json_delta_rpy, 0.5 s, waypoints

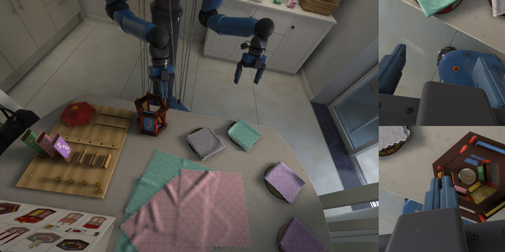R 415 -54 203, 41 9 -91, 23 -97 0, 4. L 365 340 243, 26 0 -97, 0 -100 0, 94. Base. Camera 965 -120 768, -55 22 -81, 16 98 15

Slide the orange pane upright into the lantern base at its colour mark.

{"right": {"position": {"x": -0.4, "y": 0.5, "z": -32.1}, "rotation": {"roll": 0.0, "pitch": 0.0, "yaw": 0.1}, "grip": 0.00}, "left": {"position": {"x": 0.1, "y": 0.0, "z": -0.1}}, "base": {"forward": 0.1, "left": 0.0, "turn_left": 0.0}}
